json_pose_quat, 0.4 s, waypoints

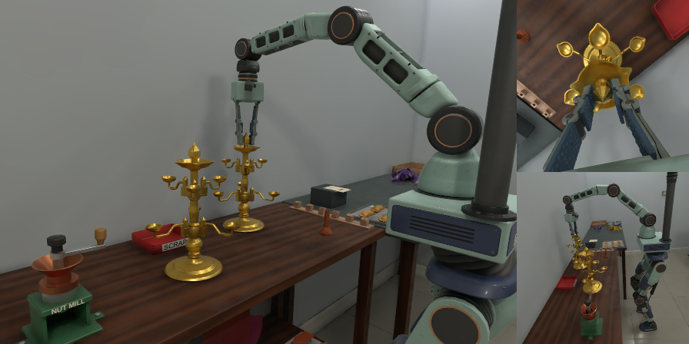R 644 52 304, 0 0 -100, 44 90 0, 27. Base. Camera -218 913 413, 67 -72 -18, -73 -69 3
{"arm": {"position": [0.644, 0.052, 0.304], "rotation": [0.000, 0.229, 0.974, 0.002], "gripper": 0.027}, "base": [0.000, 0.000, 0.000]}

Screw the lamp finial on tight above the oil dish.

{"arm": {"position": [0.645, 0.054, 0.304], "rotation": [0.000, 0.376, 0.927, 0.001], "gripper": 0.023}}
